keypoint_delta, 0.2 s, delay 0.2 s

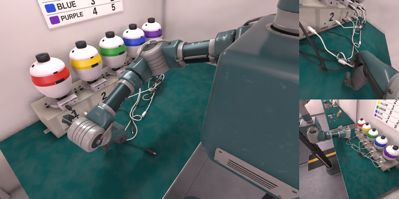R -163 522 390, -14 99 8, 49 0 87, 11, tips 17 28 107, 17 65 108, 6 43 74, -10 40 66, -22 39 59. Base. Camera 538, -2 62 78, 100 3 0

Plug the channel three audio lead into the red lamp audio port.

R500502501499499497503499505t500500500i500500500m501501501r500500500l500500500 B500500500
